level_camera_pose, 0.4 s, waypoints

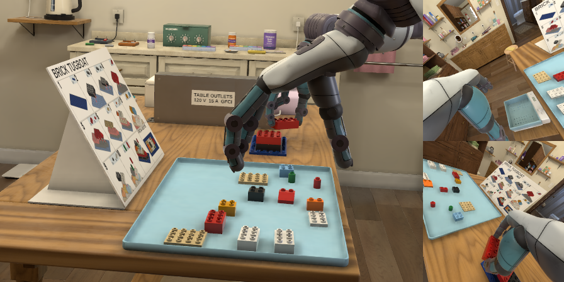R 196 338 1730, -1 100 -2, -90 -2 -44, 36, tips 21 19 153, 22 97 155, 9 55 78. L 111 223 895, 0 100 0, 100 0 7, 119, tips 22 14 152, 30 -130 154, 6 -130 154. Base. Camera 438, 1 23 97, 100 -4 0
R549584682499600498410498456036t500500500i500500500m500500500 L528556474500600500600500507119t500500500i500500500m500500500 B500500500

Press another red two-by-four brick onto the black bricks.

R544586705498600500400498497021t503531494i504469493
